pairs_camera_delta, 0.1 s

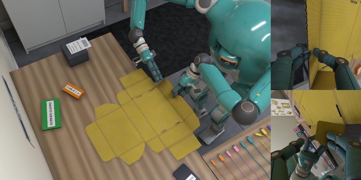R 108 -58 1358, 45 89 -5, 18 -4 98, 50, tips 0 -34 145, 12 32 147, -12 35 146. L 193 30 1366, -43 66 61, -76 11 -64, 0, tips 0 1 142, 12 -13 145, -12 -13 145. Base. Camera 1199, 2 -54 -84

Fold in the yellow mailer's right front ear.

R: position x=+6 y=+12 z=-6 rotation rx=+4.1 ry=+0.3 rz=+1.1 grip=-1 thumb thumb_x=+0 thumb_y=+0 thumb_z=+0 index index_x=+0 index_y=+0 index_z=+0 middle middle_x=+0 middle_y=-3 middle_z=+0 | L: position x=+0 y=+0 z=+0 rotation rx=+0.1 ry=+0.1 rz=+0.2 thumb thumb_x=+0 thumb_y=-18 thumb_z=-11 index index_x=+0 index_y=+18 index_z=-8 middle middle_x=+0 middle_y=+17 middle_z=-8
